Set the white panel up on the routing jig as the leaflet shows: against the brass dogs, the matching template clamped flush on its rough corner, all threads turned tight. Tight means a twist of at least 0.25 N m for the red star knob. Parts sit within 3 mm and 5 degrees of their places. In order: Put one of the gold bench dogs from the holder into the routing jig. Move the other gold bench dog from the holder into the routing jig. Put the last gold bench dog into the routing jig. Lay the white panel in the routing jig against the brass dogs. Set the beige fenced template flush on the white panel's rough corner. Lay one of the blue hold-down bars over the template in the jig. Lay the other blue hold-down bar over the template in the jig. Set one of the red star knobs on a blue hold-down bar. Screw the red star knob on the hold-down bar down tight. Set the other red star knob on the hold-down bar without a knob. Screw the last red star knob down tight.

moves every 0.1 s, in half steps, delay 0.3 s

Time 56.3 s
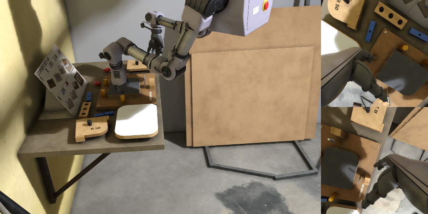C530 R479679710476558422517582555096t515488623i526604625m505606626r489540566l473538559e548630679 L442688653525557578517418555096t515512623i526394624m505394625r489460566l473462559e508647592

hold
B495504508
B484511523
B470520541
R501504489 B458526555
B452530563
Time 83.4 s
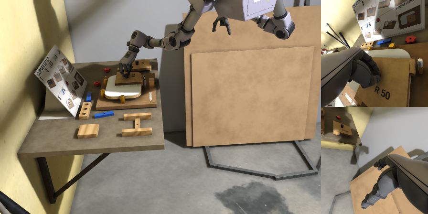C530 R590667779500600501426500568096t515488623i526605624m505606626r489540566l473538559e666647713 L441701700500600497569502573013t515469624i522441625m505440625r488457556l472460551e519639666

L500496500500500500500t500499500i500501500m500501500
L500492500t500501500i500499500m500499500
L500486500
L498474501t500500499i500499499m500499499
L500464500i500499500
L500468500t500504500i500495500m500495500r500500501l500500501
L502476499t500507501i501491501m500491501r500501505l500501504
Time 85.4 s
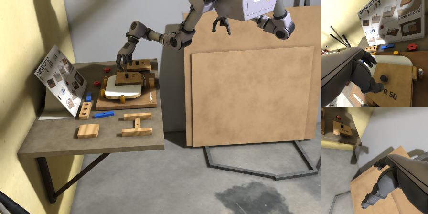C530 R590667778500600501426500568096t515488623i526605624m505606626r489540566l473538559e666647713 L441687700500600497569502573060t515491624i524416626m505416625r489460566l473462559e520640666

Lt501512498m500517464
hold
Lm500501492
Lm500500497
Lm500500499
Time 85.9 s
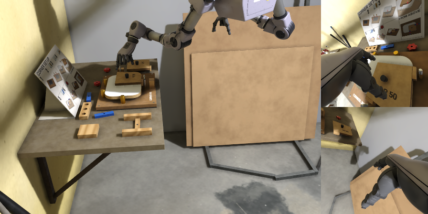C530 R590667778500600501426500568096t515488623i526605624m505606626r489540566l473538559e666647713 L441687700500600497569502573071t515512623i526396625m505456577r489460566l473462559e520640666

L499500496500504500500t500497501i500503501
L496502488500510500500t500494501i500507501
L491508469500522500500t500491501i499510501
L482514448502536499500t499490500i499509499
L476520427502550499500t500490500
L471522414501560502500t500489500i500505499
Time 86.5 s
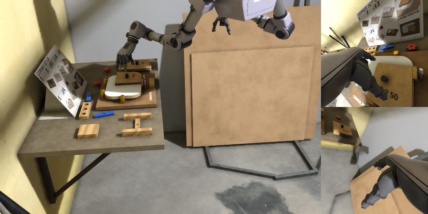C530 R590667778500600501426500568096t515488623i526605624m505606626r489540566l473538559e666647713 L441687699500600497572502569063t515507624i525402627m505456574r489460566l473462559e521642662

L473522410501564502500t500489500i499507500
L472522408502566499500t500489500i499510500
L469522408502566499500t500489500i499510500
L469522408503566500500t500490500i499510500
L470522409503566500500t500492500i499510500
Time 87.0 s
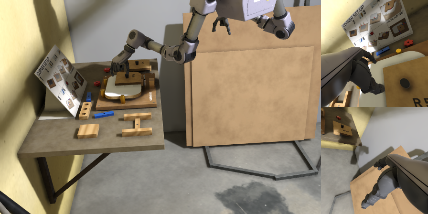C530 R590667778500600501426500568096t515488623i526605624m505606626r489540566l473538559e667647713 L434692679500600498596501527040t515490624i524414626m505456574r489460566l473462559e523652633

L470524409502566499500t500501500i500503500
L470524409502564499500t500491498i499512498m500500498r500500499l500500499
L470526409502564499500t500501500i500502500m500501500r500500501l500500501
L470530406502564499500t500498500i500501500m500500501r500500501l500500501
L469534408502562499500t501493499i500506499m500500499r500500499l500500499
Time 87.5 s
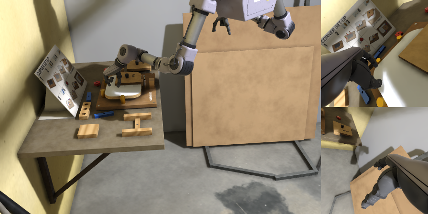C530 R590667778500600500426500568096t515488623i526605624m505606626r489540566l473538559e667647713 L426699655499600499594500467023t515480624i523427625m505456574r489460566l473462559e514645596

L469536415502558499500t500499500i500499500m500499500r500501500l500501500
L471536421502554499500t500494499i499505499m500500499r500500499l500500499
L477526442502542499500t499504501i500496501m500500501r500500501l500500501
L486516463502526499500i500497501
L494510482502514499500
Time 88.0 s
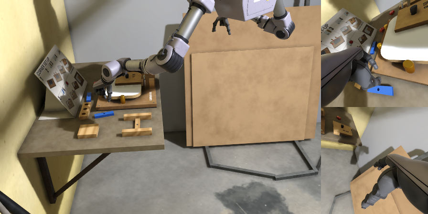C530 R590667778500600501426500568096t515488623i526605624m505606626r489540566l473538559e667647713 L419707632500600499562500422014t516474624i522434625m505456574r489460566l473463559e501630581

hold
hold
hold
hold
hold
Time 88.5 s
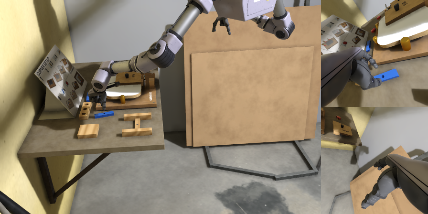C530 R590667778500600501426500568096t515488623i526605624m505606626r489540566l473538559e666647713 L416710625500600501548500412018t515477624i522431626m505456574r489460566l473463560e496628584

L502508499497502500500
L503518498
L502530499
L499540498
L500538500
L500530500t500497500i500502500
L500520500t500494500i499505500
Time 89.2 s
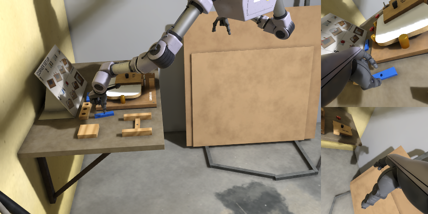C530 R590667778500600501426500568096t515488623i526605624m505606626r489540566l473538559e666647713 L417715625500600499547499412018t515477624i522431626m505456574r489460566l473463560e496630589

L500512500
Lt500495500i499505500
L500502500t500496500i500501500
Lt501498499i500503499
Lt501492498i499510497m500500498r500500498l500500498
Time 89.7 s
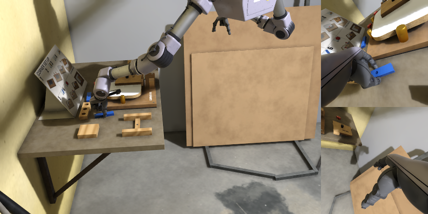C530 R590667778500600501426500568096t515488623i526605624m505606626r489540566l473538559e666647713 L417721625500600499547499412011t515472624i522435626m505456574r489460566l473463560e495632594

Lt502486496i499516495m500500497r500500497
Lt502484495i499517494m500500497r500500497l500500497
Lt502482495m500500497r500500497
Li499516494m500500497r500500497l500500498
L500496500m500500497r500500497l500500498
L500492500t504483495m500500497r500500497l500500498
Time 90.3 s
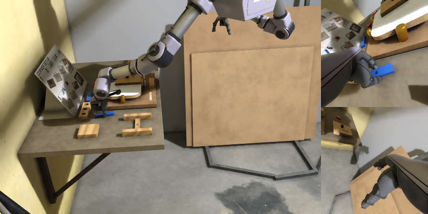C530 R590667778500600501426500568096t515488623i526605624m505606626r489540566l473538559e666647713 L417721625500600499547499412008t514470624i522437625m505456571r489460563l473463557e495632594

L501486502
L505482506i499517494m500500497r500499497l500499498
L515466519500502500500
L526446533500504500500t505483495m500500497l500499498
L534426544502506499500m500499498r500499499
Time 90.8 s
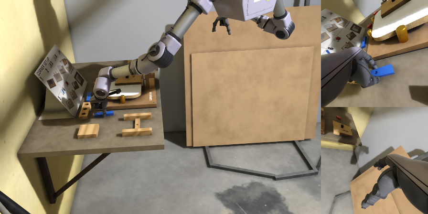C530 R590667778500600501426500568096t515488623i526605624m505606626r489540566l473538559e666647713 L417719625500600499547499412008t513469624i522437625m505456567r489460559l473463554e496632591

L540412552502506499500
L544412557502506499500m500499499r500498499l500499499
L549418563503506500500
L557436570502508499500
L563458578500508500500
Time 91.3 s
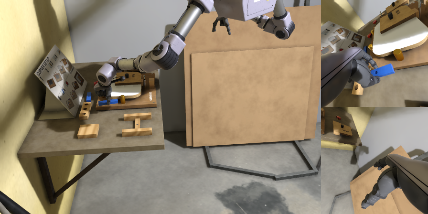C530 R590667778500600501426500568096t515488623i526605624m505606626r489540566l473538559e666647713 L425702636500600499543499410008t514470624i522437625m505455563r488458556l473461552e501625575

L569480588502508499500
L571492592502510499500
L572498593502510499500
L574500595500510500500
L572500593500510500500
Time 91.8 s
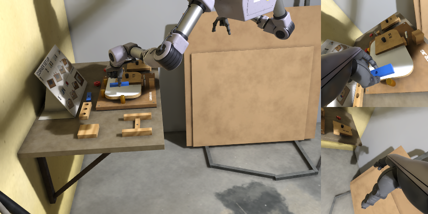C530 R590667778501600501426500568096t515488623i526605624m505606626r489540566l473538559e666647713 L441690655500600500537500407009t514470624i522437625m505455563r488457555l472460551e507632578

L574500595500510500500
L567502587500508500500
L558504574500508500500
L540506552500506500500
L523506530
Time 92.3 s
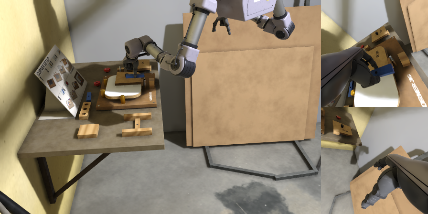C530 R590667778501600501426500568096t515488623i526605624m505606626r489540566l473538559e666647712 L460690680500600500529500404009t514470624i522437625m505455563r488457555l472460551e525651603

L511504511502502499500
hold
hold
hold
hold
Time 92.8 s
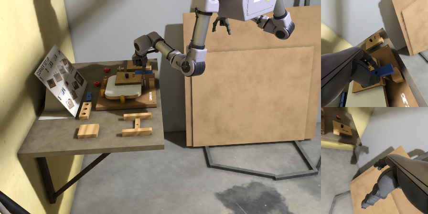C530 R590667778500600501426500568096t515488623i526605624m505606626r489540566l473538559e666647713 L468691689500600501525501403009t514470624i522437625m505455563r488457555l472460551e532654612

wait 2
L498500501
L498504501500496500500
L500508503500494500500
L501510502500494500500
L500510500498494501500
L499512498
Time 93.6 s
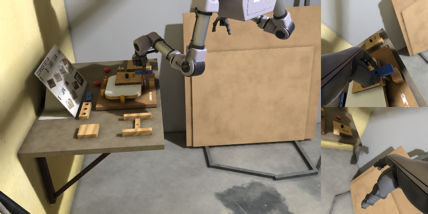C530 R590667778500600501426500568096t515488623i526605624m505606626r489540566l473538559e666647713 L467692689500600501527501404009t514470624i522437625m505455563r488457555l472460551e532655613

L500512500t505483495l500499500
L500510500
L500510500
L500510500
L500510500
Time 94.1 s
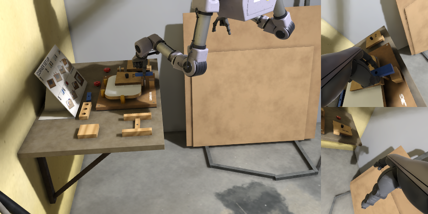C530 R590667778500600501426500568096t515488623i526605624m505606626r489540566l473538559e666647713 L467695690500600500530500405009t514470624i522437625m505455563r488457555l472460551e534655614

L500510500
L500510500
L500510500
L500512500
L500512500
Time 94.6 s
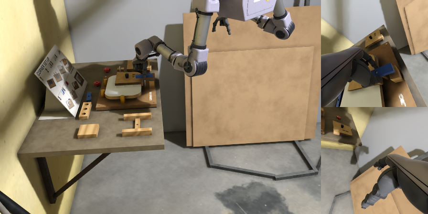C530 R590667778500600501426500568096t515488623i526605624m505606626r489540566l473538559e666647713 L468698690500600500530500405009t515470624i522437625m505455563r488457555l472460551e534655614

L500510500
L500508500
L500510500
L500510500
L500508500
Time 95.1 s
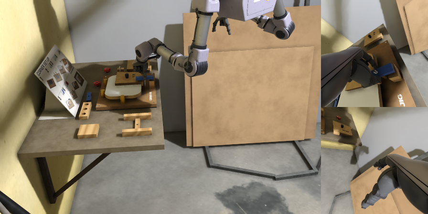C530 R590667778500600501426500568096t515488623i526605624m505606626r489540566l473538559e666647713 L468701690500600500530500405009t515470624i522437625m505455563r488457555l472460551e535655614

L498504501
L500504500
hold
hold
L500502500t503484495i499516495
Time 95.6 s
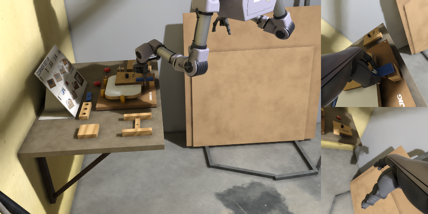C530 R590667778500600501426500568096t515488623i526605624m505606626r489540566l473538559e666647713 L467702690499600500530500405009t515470624i522437626m505455563r488457555l472460551e535655615

L500500500t501492498i499508498
L500498500t501500500i500500499
L500492500t500501500i500499500
L498486501
L498474501t500501500i500499500
L499466498t500501500
L498470497500494500500t500505500i500495500m500501503r500501502l500501502
L495480494500486500500m500501506r500501505l501502505
L489478489500470500500m500500506r500501505l501502506
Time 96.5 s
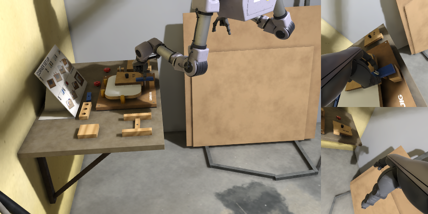C530 R590667778500600501426500568096t515488623i526605624m505606626r489540566l473538559e666647713 L467698690499600500530500405012t515472625i522435626m505455563r488457555l472460551e534655614

L482472481499456498500m500500506r500501505
L478474474499444498500m500501505r500501505l500501503
L475482471500440500500m500501504r500501504
L475492471498436501500r500501503
L475498471498434501500m500500501l500500501
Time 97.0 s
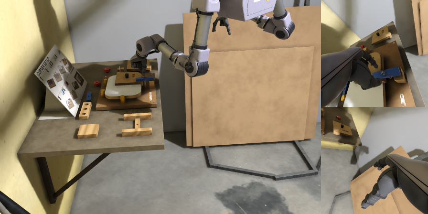C530 R590667778500600501426500568096t515488623i526605624m505606626r489540566l473538559e666647713 L464691686500600500553500415018t515476624i522430626m505456571r488459562l473462557e537655614

L474500472498434501500m500500501
L472500471498436501500
L472504471498436501500
L475508471500436500500
L475518471500434500500
